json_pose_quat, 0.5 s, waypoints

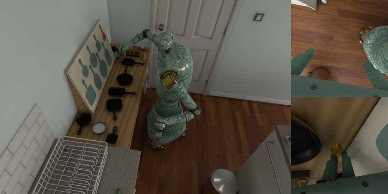R 544 -467 824, 33 -38 -86, 90 40 16, 11. L 159 457 696, 2 -1 -100, -24 -97 0, 110. Base. Camera 364 1389 2218, -6 -68 -73, -100 4 4
{"right": {"position": [0.544, -0.467, 0.824], "rotation": [0.253, 0.542, 0.799, -0.068], "gripper": 0.011}, "left": {"position": [0.159, 0.457, 0.696], "rotation": [0.002, 0.993, -0.121, 0.010], "gripper": 0.110}, "base": [0.000, 0.000, 0.000]}

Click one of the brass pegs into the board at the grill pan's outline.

{"right": {"position": [0.521, -0.402, 0.849], "rotation": [0.260, 0.301, 0.917, -0.011], "gripper": 0.000}}
